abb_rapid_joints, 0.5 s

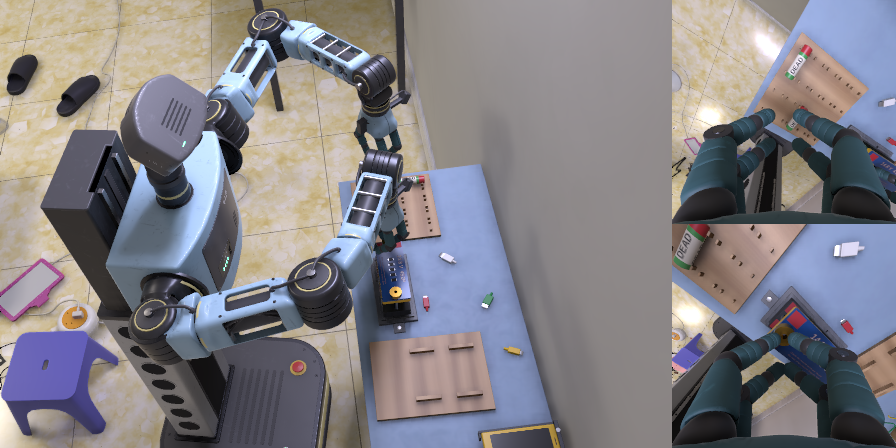R joints 101 -7 -97 75 -76 88 -66, 407 104 111, -4 -6 -100, 83 -56 0, 6, tips 18 -11 131, 19 12 131, -19 6 129, -19 -6 129. L joints 109 81 -98 122 -82 97 -4, 385 324 151, 0 -1 -100, 70 -71 1, 17, tips 19 17 131, 19 -17 131, -19 -17 130, -19 17 131. Torso joints 620. Base. Camera 531 -813 1411, -14 59 -80, 99 11 -9
T_ROB_R: MoveAbsJ [100.5,-6.5,-97.4,74.9,-76.0,88.5,-65.8], vmax, fine, tool0;
T_ROB_R: g_MoveTo 6.5;
T_ROB_R: Set_thumb [18.5,-10.8,131.1];
T_ROB_R: Set_index [18.6,11.9,131.0];
T_ROB_R: Set_middle [-18.6,6.1,129.2];
T_ROB_R: Set_ring [-18.6,-6.0,129.4];
T_ROB_L: MoveAbsJ [108.8,80.8,-97.7,122.0,-81.6,97.2,-4.1], vmax, fine, tool0;
T_ROB_L: g_MoveTo 17.5;
T_ROB_L: Set_thumb [18.5,16.9,130.9];
T_ROB_L: Set_index [18.6,-16.8,130.7];
T_ROB_L: Set_middle [-18.6,-17.1,130.4];
T_ROB_L: Set_ring [-18.6,17.0,130.5];
Set_torso [620.5];
Set_base [0.0,0.0,0.0];

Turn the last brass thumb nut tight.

T_ROB_R: MoveAbsJ [102.4,-6.9,-100.1,74.6,-70.4,81.4,11.6], vmax, fine, tool0;
T_ROB_R: g_MoveTo 0.0;
T_ROB_R: Set_thumb [18.5,-2.8,128.2];
T_ROB_R: Set_index [18.6,-0.9,125.5];
T_ROB_R: Set_middle [-18.6,-0.7,126.1];
T_ROB_R: Set_ring [-18.6,0.7,126.4];
T_ROB_L: MoveAbsJ [108.8,80.7,-97.7,121.9,-81.6,97.2,-4.1], vmax, fine, tool0;
T_ROB_L: g_MoveTo 17.3;
T_ROB_L: Set_thumb [18.5,16.9,130.8];
T_ROB_L: Set_index [18.6,-17.4,130.7];
T_ROB_L: Set_middle [-18.6,-16.9,130.3];
T_ROB_L: Set_ring [-18.6,16.3,130.4];
Set_base [-0.1,0.1,0.0];
